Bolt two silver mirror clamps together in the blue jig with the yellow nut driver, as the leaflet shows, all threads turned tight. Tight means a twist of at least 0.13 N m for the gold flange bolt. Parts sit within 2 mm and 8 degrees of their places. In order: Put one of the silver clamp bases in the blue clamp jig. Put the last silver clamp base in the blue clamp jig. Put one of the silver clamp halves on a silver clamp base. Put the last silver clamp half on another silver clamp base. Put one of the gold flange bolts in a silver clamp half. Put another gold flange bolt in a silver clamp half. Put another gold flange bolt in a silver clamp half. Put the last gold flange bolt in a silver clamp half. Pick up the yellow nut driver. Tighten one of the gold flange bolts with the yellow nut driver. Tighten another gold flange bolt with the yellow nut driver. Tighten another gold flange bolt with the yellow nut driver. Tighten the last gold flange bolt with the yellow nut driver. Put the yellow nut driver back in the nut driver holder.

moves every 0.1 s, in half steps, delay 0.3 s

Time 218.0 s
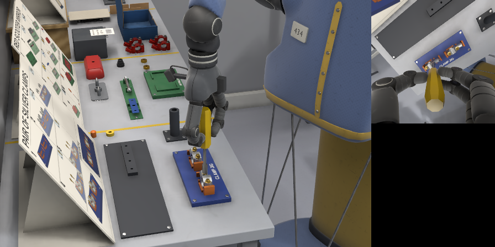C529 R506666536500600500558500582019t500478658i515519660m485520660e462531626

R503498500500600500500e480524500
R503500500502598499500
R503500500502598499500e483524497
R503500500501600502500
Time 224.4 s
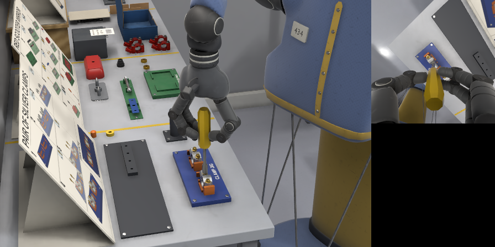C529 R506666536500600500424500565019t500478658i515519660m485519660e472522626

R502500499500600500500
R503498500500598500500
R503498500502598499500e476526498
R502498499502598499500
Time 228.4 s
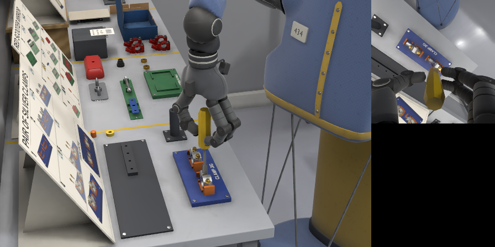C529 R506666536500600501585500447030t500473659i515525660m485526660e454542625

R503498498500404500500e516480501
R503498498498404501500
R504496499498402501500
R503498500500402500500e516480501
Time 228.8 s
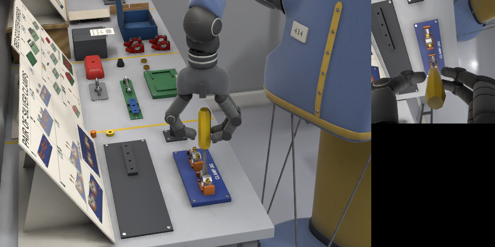C529 R506666536500600500599500515030t500473659i515525660m485526660e457537625

R502498499500400500500
R503498498498400501500e518478502
R504498499498400501500
R504496499498400501500e518478502
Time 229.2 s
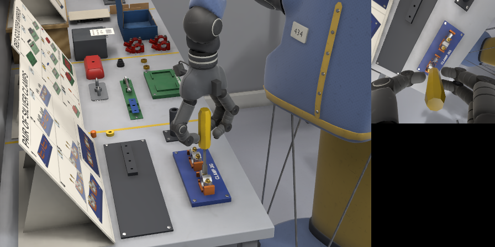C529 R506666536500600500563500578030t500473659i515525660m485526660e462532625

R504498499500400500500
R504498499500402500500e520478500
R503498500500402500500
R504496502500400500500
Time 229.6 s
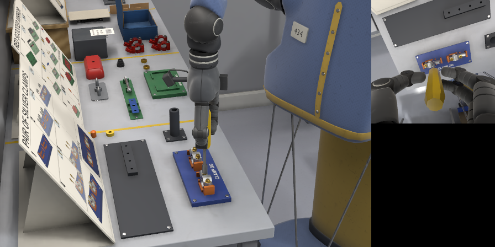C529 R506666536500600500493500600030t500473659i515525660m485526660e466527625

R503496500500400500500e521478502
R503498500497400500500
R503498500497400500500e523478501
R503498500500400500500
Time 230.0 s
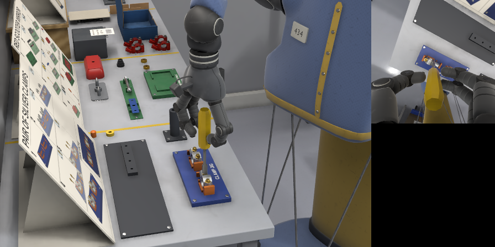C529 R506666536500600500434500575030t500473659i515525660m485526660e470523625

R503496500500402500500
R503496500498402501500t500505500i500495500m500495500
R501498502498400501500e528480497
R503498500500410500500t500505500m500495500
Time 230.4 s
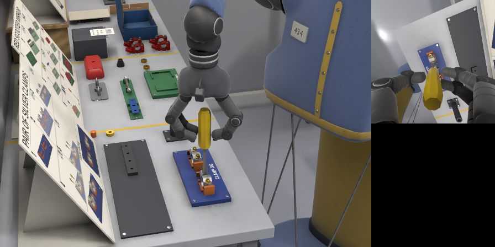C529 R507666536500600500400500510030t500473659i515525660m485526660e476518625

R503498500500448500500t500503500i500496500m500495500
R503498500500488500500t500498500i500500501m500499500
R502498499500520500500t500499499i500499499m500499499
R502498499500542500500t500502498i500498499m500498499e487510499
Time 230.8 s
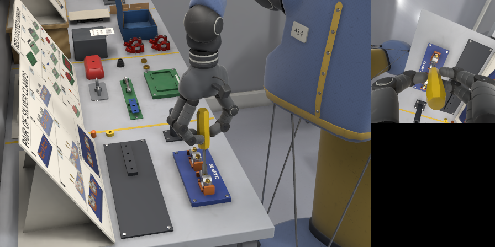C529 R507666536500600500417500444020t500478659i515521660m485521660e482513625

R503500498500568500500t500504497i500497498m500497498
R504498499500588500500m500498499
R502498499500598500500t500504499i500496499m500496499e470524502
R502498499500600500500
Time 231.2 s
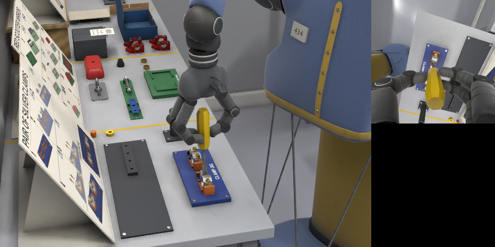C529 R507666536500600500404500471020t500478658i515520660m485520660e480515625

R503498498502598499500
R503498498502598499500e473526497
R503500498501600502500t500504498
R504500499501600502500e476524498
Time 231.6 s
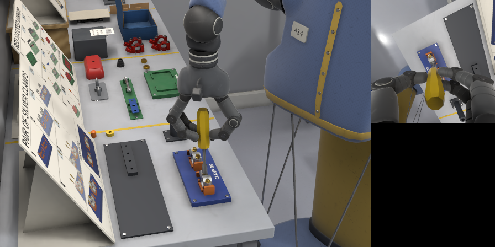C529 R506666536500600499406501534019t500478658i515519660m485520660e475519626

R503500500500598500500
R502500499500598500500e473526500
R500500500502598499500
R502500499502598499500e476526498
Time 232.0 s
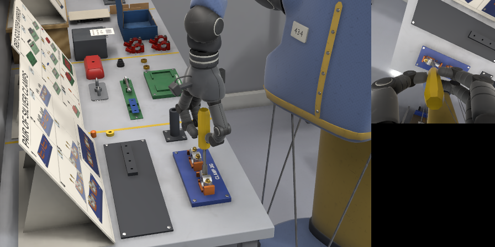C529 R506666536500600500462500592019t500478658i515519660m485520660e468525626

R502500499500600500500
R504500499500600500500e479526498
R503500500500598500500
R500500500501598502500
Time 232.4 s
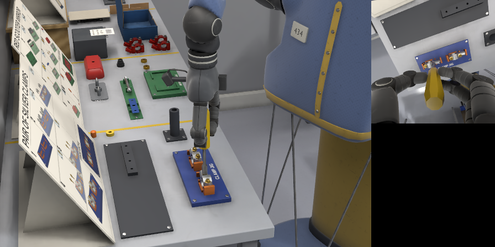C529 R506666536500600500525500597019t500478658i515519660m485520660e464529626

R501500502501598502500e480524497
R503500500500598500500
R503500500500600500500e482524498
R503500500502600499500
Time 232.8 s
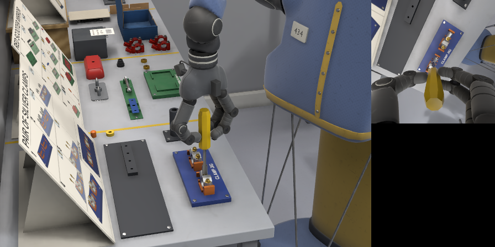C529 R506666536500600500588500547019t500478658i515519660m485520660e459535625

R503500500502598499500e483524497
R503500500501598502500
R503500500501598502500e483524497
R503500500500600500500
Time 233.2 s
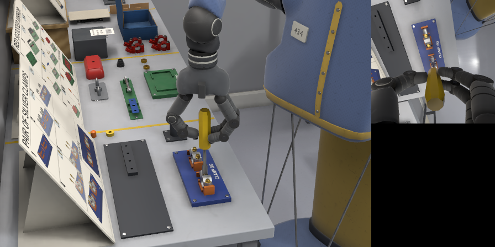C529 R506666536501600500597500475019t500478658i515519660m485520660e455540625

R503500500500600500500e484524499
R504500502503598500500
R506500501503596500500e489522495
R504500499500594500500
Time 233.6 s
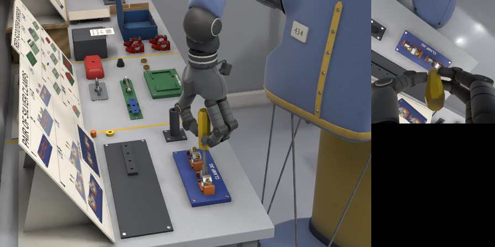C529 R506666536500600500554499416019t500478658i515519660m485520660e451545625

R504500499500594500500e488522497
R503500500503588500500
R504500499503556500500
hold
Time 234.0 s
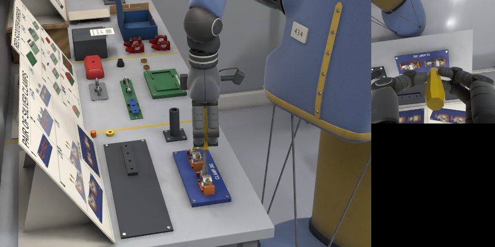C529 R506666536500600499495500400018t500478658i515519660m485520660e449549625

R503500500500502500500
hold
Rt500502500m500497499
R502500499500494500500t500501500i500499500m500499500
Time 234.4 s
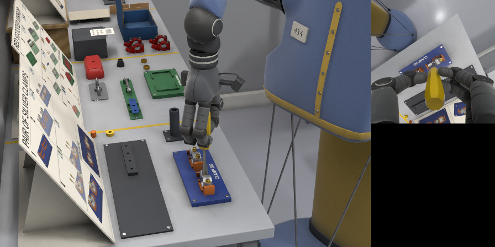C529 R506666536500600500462500408019t500478658i515519660m485520660e448551624

R502500499500490500500t500499500i500501500m500501500
R503500500500484500500t500498500i500502500m500502500
R503500500500474500500t500496500i500504500m500504500e504494502
R500500500498446501500t500496500i500505500m500505500
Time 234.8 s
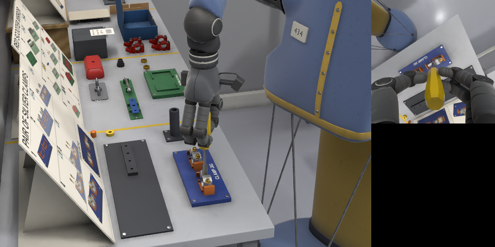C529 R506666536501600500464500407019t500478658i515519660m485520660e448551624

R502498499497418502500
R502496499496406501500i500503500e505484511
R502496499497404500500
R502496499496404498500e501488514
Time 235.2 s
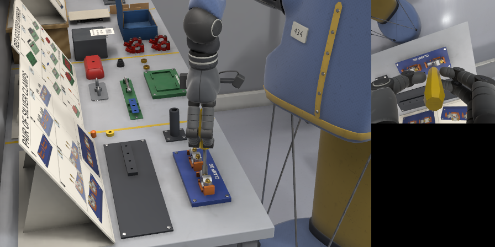C529 R506667536500600499502499400028t500474658i515524660m485524660e449549625

R502498499496404498500
R500498500496404498500e502490513
R502498499496404498500
R503496498498404497500e506486505
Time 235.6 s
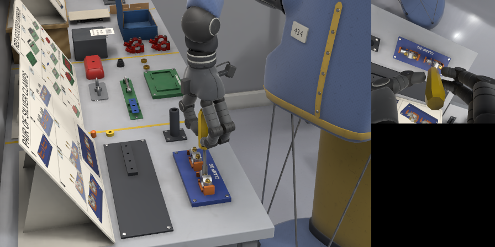C529 R506666536503600498567496426030t500473658i515525660m485525660e450545627

R502498499499406498500
R502498499499406498500e517480493
R503498498500404500500
R503498498500404500500
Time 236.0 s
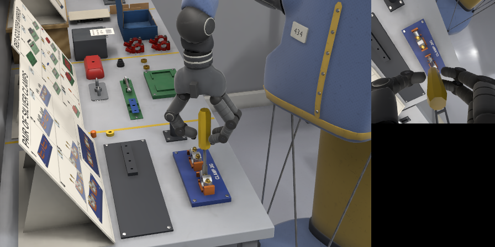C529 R506666536506600499598494480030t500473658i515525660m485525660e452543628

R504498499498404501500e528474484
R503496500498404501500
R504496499498402501500e535468484
R503498498500400500500
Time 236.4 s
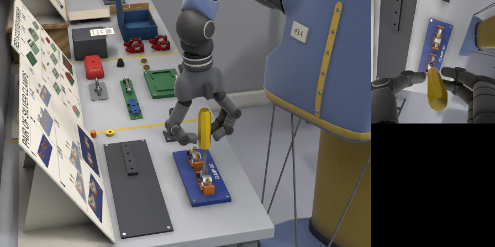C529 R506667536505600504582494557030t500473658i515525660m485525660e458536625

R503498498500400500500e538468485
R503498500498400501500
R506496501498400501500
R506496501498400501500e536470491
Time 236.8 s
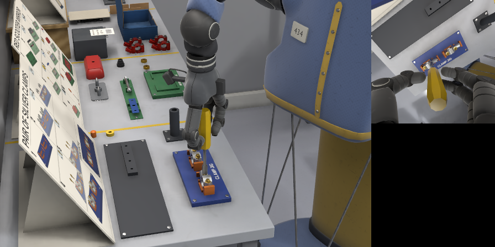C529 R506667536502600506531493595030t500473658i515525660m485525660e464531623

R504498499500400500500
R503498500500400500500e533472498
R503498500498402501500
R503496500498402501500
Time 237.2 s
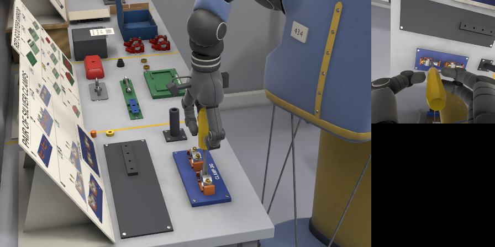C529 R506666536497600506458494591030t500473658i515525660m485525660e472524621

R503498500500400500500e524476505
R501498502500400500500
R503498500498400501500
R503496500498400501500e517482513
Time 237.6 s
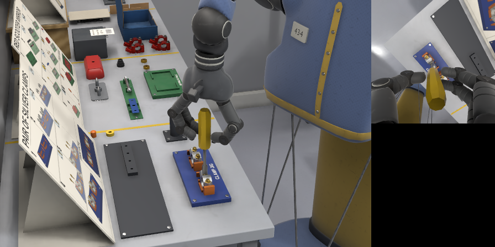C529 R506667536494600502405494530030t500473658i515525660m485525660e481516621

R504498502500400500500
R501498502500422500500t500510501i500492500m500492500e510488510
R500498500499462498500t500503500i500499500m500498500
Rt500508497i500494498m500494498
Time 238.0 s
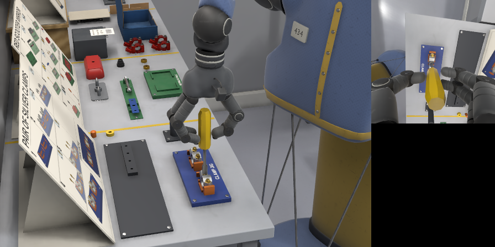C529 R506666536494600498406493465030t500473658i515525660m485525660e484513623

Rt500513492i500490494m500490494
Rt500518490i500485492m500485492
Ri500486494
Rt500516491i500485493m500485493
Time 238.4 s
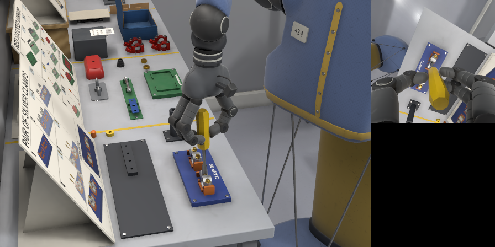C529 R506667536495600496419494442020t500479657i515521659m485521660e486511625

R503500500
Rt500516491
hold
hold
